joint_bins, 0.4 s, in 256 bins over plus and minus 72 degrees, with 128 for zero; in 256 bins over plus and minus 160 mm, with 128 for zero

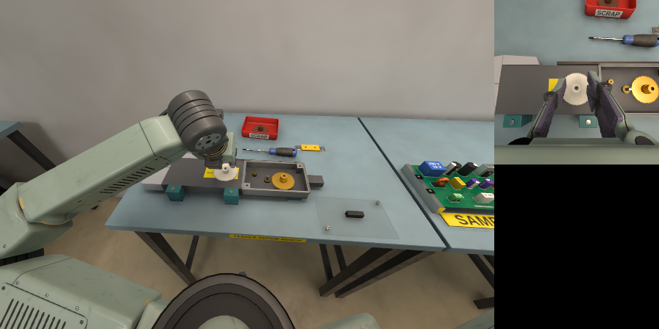R joints -64 93 56 141 90 91 -57, 610 -70 107, 52 -20 -83, -36 -93 0, 36. Torso joints 586. Base. Head -17 45. Camera 234 -24 458, 68 -21 -71, -29 -96 0

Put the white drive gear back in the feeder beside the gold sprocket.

127 125 134 132 134 126 127 77 128 128 128 128 128 128
